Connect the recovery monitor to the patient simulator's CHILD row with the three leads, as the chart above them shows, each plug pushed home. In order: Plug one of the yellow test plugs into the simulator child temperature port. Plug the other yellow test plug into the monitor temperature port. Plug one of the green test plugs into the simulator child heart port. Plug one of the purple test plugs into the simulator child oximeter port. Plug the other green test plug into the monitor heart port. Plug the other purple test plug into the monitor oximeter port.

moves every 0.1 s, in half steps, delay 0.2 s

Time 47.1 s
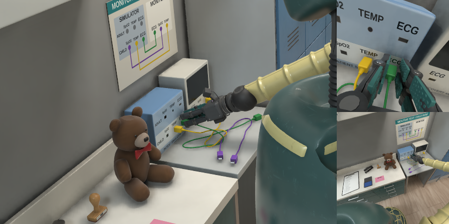C524 R494711699418541540544500590031e643633640

R498500499
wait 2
R505494497
R511488493
R516478490501496498500
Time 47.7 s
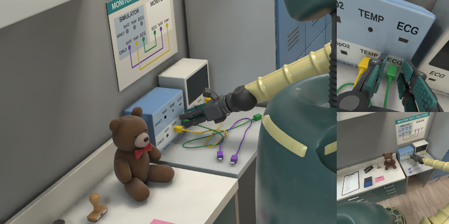C524 R494711699418541540544500590031e643633640

R519472487499492496500
R522472482497484491500
R524476476494474486500
R526484470495462482500
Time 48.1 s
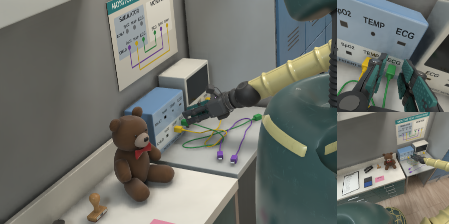C524 R498707697417543536540500592031e647626638

R529494467496452480500
R531502462497446484500
R532504458497444489500
R533508454500442494500e514534502
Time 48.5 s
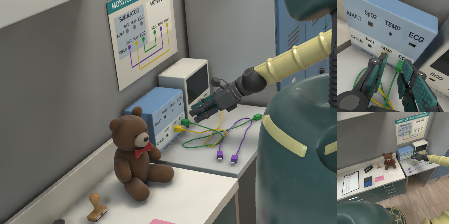C524 R505704689417555505506499600031e649619636

R534508452499442497500
R534510452498442499500
R532510451500440500500
R531516449497440501500
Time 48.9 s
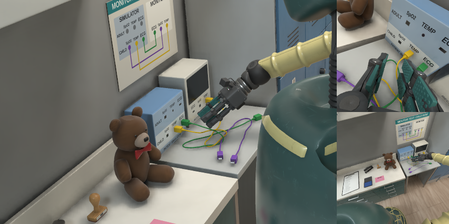C524 R512705680422557475470500595031e650625637

R529518448495442503500e466530514
R524520451492444506500e459538516
R521522454489446509500e450542518
R513522460484452512500e447546517
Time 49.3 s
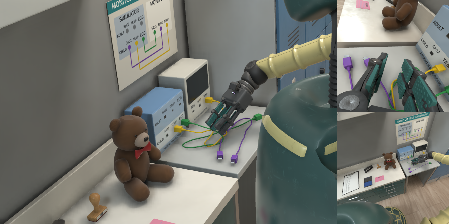C524 R518709670438555444433500574031e644631639

R508520467484460512500
R503516476487470508500
R501512484490480505500
hold
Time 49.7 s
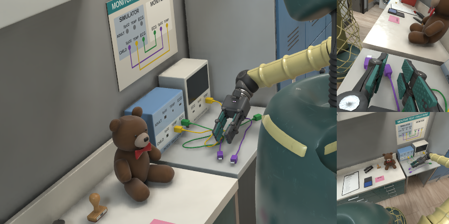C524 R521713662456544422413499549031e634639642

hold
hold
hold
hold
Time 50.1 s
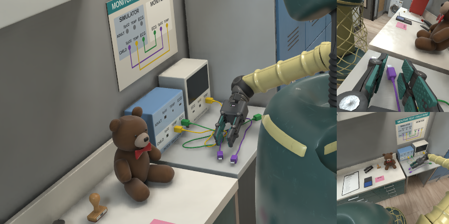C524 R522714661460541418410499543031e632641643

R497504497
R494508494
R494508494
R494508494
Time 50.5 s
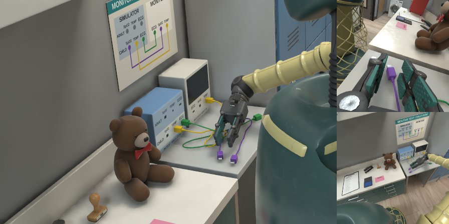C524 R521715660460541418410499543031e632641643

R494508494498500499500
R494508494
R495508494
R495508494
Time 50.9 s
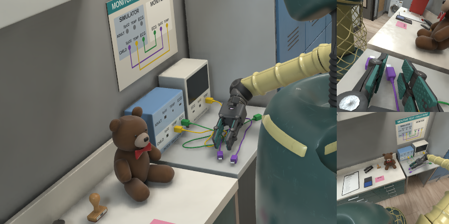C524 R520717659460540417410500543031e630642643

R494508494
R494508494501500498500
R495508494
R496506492
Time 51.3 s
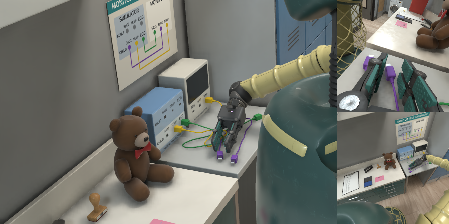C524 R519719658460540417410500543031e629643643

R496508492
R496508492
R496510492
R496508492
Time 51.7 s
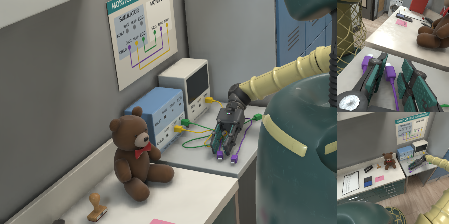C524 R518721657461541417410501543031e629643643

R496510492
R495514490
R500500500
hold
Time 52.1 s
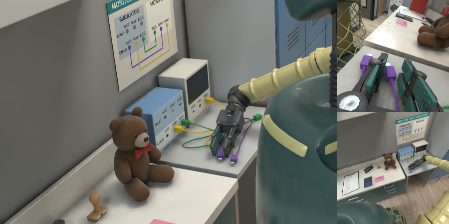C524 R517722656460541418410500544031e629644643

hold
hold
hold
R499500497
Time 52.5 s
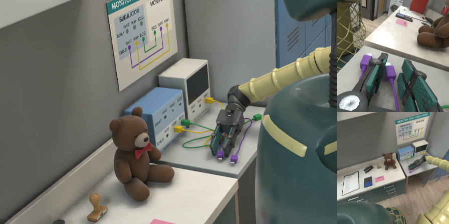C524 R517721657461541418410500543031e628643643

R499500497500500500469
hold
hold
hold
hold
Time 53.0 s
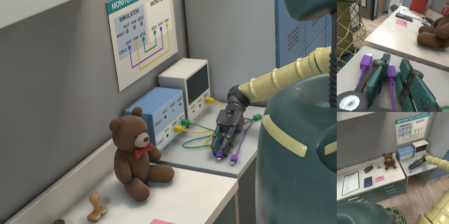C524 R517722656460541418410500543018e629643643

hold
R502494501
R501486503
R500474506503506499500
R498466508508512496500
